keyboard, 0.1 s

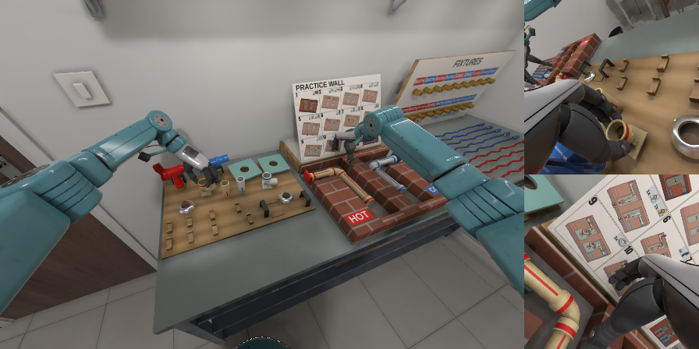R 312 406 543, 19 98 6, -29 0 96, 90, tips 15 -8 124, 24 97 126, 7 97 125. L -207 437 430, 0 100 0, -98 0 20, 27, tips 15 -25 124, 24 -66 126, 7 -66 125. Base. Head 0 43. Camera 510, 0 68 73, 100 0 0

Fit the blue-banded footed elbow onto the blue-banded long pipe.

R> a25 r4 s6 e4 j1 x21 thumb 0 2 0 index 0 -3 0 middle 0 -5 0 L> a2 r11 s4 x14
